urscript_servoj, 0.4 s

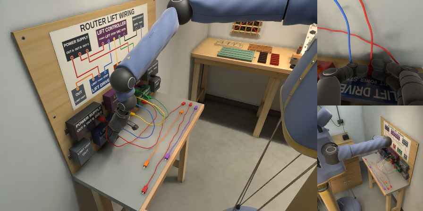R joints 86 3 -114 86 -69 -27 87, 817 117 90, 41 -10 -91, 6 99 -8, 7, tips 0 -16 158, 15 12 159, -15 16 160. Torso joints 867. Base. Camera 335 681 768, 33 -74 -58, -91 -40 0
servoj([1.5068, 0.0546, -1.9862, 1.5004, -1.2103, -0.4720, 1.5136])
rq_move(243)
set_thumb([0.000, -0.016, 0.158])
set_index([0.015, 0.012, 0.159])
set_middle([-0.015, 0.016, 0.160])
set_torso([0.867])
set_base([0.000, 0.000, 0.0000])

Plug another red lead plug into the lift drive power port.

servoj([1.5064, 0.0569, -1.9816, 1.4948, -1.2099, -0.4607, 1.5095])
rq_move(213)
set_thumb([0.000, -0.024, 0.158])
set_index([0.015, 0.023, 0.160])
set_middle([-0.015, 0.023, 0.160])
